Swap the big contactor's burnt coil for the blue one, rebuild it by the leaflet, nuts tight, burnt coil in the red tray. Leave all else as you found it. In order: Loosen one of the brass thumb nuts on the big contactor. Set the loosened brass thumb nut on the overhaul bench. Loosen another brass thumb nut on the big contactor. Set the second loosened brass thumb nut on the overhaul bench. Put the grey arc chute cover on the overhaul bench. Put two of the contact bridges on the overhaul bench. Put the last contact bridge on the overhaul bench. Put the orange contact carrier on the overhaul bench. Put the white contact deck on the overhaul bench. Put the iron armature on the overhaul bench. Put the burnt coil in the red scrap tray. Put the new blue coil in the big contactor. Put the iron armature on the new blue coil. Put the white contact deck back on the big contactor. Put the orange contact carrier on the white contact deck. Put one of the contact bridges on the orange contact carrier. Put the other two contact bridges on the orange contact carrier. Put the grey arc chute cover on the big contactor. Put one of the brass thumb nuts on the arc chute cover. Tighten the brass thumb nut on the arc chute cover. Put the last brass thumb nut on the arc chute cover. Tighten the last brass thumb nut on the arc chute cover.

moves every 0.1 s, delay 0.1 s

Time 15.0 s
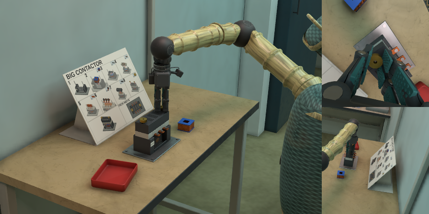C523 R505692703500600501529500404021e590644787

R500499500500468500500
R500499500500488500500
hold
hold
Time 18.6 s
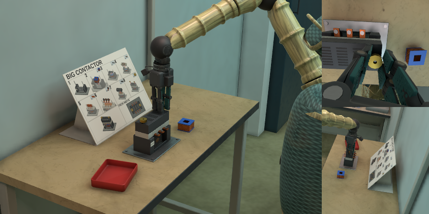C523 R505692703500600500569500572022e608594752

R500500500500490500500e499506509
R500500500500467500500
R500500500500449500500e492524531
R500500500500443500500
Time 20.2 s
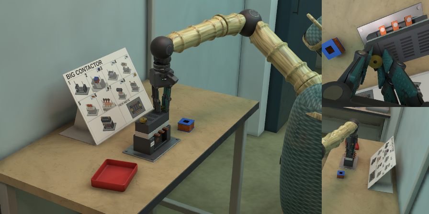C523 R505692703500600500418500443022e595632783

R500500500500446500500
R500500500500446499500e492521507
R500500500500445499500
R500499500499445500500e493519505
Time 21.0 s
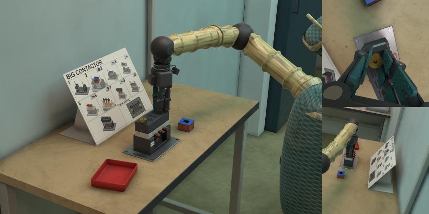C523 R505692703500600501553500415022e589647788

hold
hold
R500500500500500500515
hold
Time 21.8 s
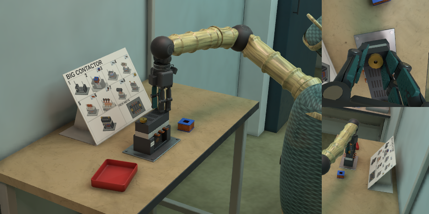C523 R505692703500600500554500416037e589648788

R500500500500543500500e504486496
R500499499500552500500
R500500499500554500500e506483495
R501499500500554500500
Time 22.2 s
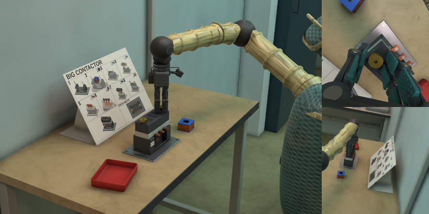C523 R505692703500600500483500402037e592640786

R501500500500554500500e507482494
R500499499500555500500e506482494
R500500499500555500500
R500499500500554500500e508479491
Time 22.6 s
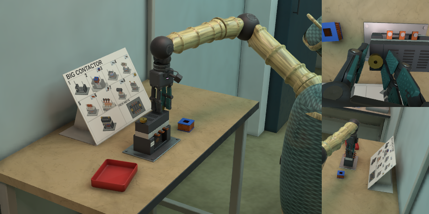C523 R505692703501600500416500445037e595631783

R501499500500554500500e507481491
R500500500500554500500
R499499499500554500500e508477488
R500499499501554500500e508478487
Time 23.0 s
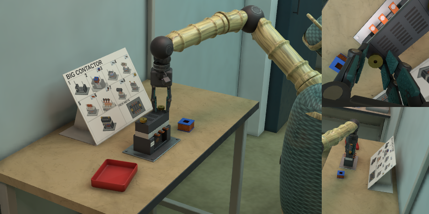C523 R505692703500600499403501523037e598622779

R500499500501555500500
R500500500500556500500e509475483
R500499499500557500500e509476483
R500500500500557500500
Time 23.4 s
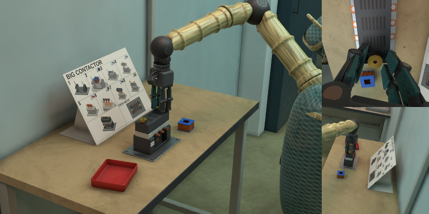C523 R505692703500600499452501588037e602612771

R500499500500557500500e509474477
R501499499501557500500
R500499500501557500500e509474472
R500499499500558500500
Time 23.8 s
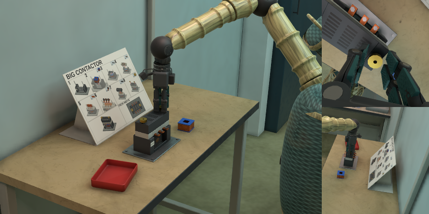C523 R505692703500600500535500594037e606600760

R500499500500544500500
R500499500500520500474e503491489
R500500500500505500500
hold
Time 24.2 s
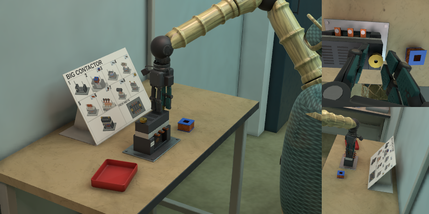C523 R505692703500600500569500572030e608595753

hold
hold
R500500500500484500500
R500500500500460500500e494519525
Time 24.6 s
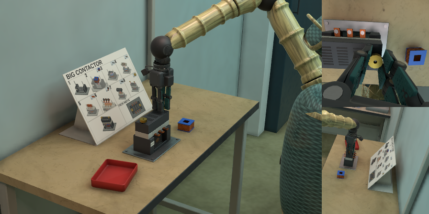C523 R505692703500600500563500578023e607596755

R500499500500445500500
R500499500500442500500e491528531
R500499500500443500500
R500498500499443500500e491528526
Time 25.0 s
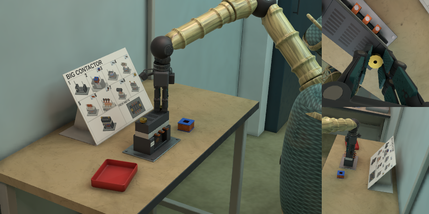C523 R505692703500600500484500599023e603607767

R500498500499443500500
R500498500499443500500e491528521
R500498500500443500500
R500497500500444500500e491526517
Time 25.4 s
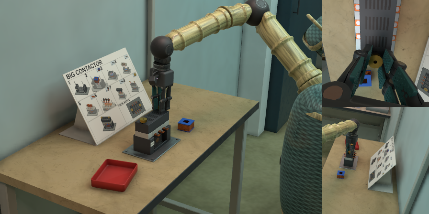C523 R505692703500600500421500562023e601616774

R500497500499446500500
R500497500499446500500e492523513
R500496500500446500500
R500496500500446500500e492521510
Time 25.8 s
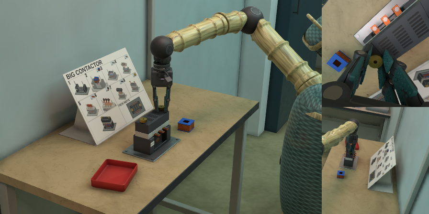C523 R505692703501600500403500474023e596628782

R500496500500446500500e492522509
R500496500500445500500e493520508
R500495500500445500500e493518506
R500495500500446500500e493518506
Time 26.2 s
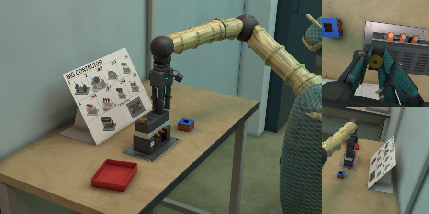C523 R505692703501600500453501412023e593638785

R500495500500446500500e493518505
R500494500500446500500e494516504
R500495500500447500500e494515503
R500500499500451500500e494515503
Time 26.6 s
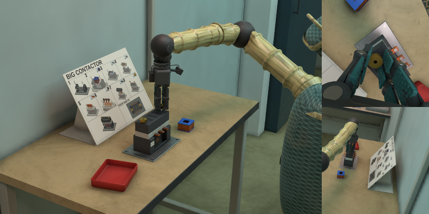C523 R505690703500600501522501402023e591643787

R500501499500470499500
hold
R500500499500498500500
hold
